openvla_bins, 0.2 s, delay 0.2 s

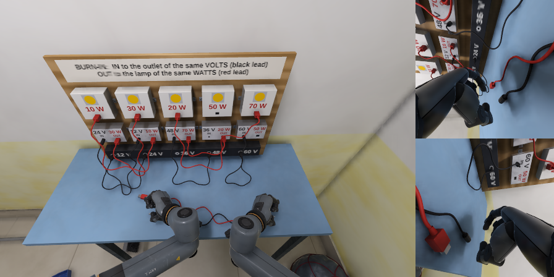R 240 270 677, 71 47 53, 14 -83 54, 15, tips 17 25 108, 26 68 109, 6 44 75, -13 40 66. L -212 263 686, -70 52 48, 25 82 -52, 14, tips 17 -25 108, 26 -68 109, 6 -44 74, -13 -40 66. Base. Camera 725, 0 -70 -72

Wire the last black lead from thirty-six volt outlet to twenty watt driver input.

128 132 131 129 129 129 39 128 128 128 128 128 128 128 128 128 128 128 128 128 132 132 128 129 129 39 128 128 128 128 128 128 128 128 128 128 128 128 128 128 128
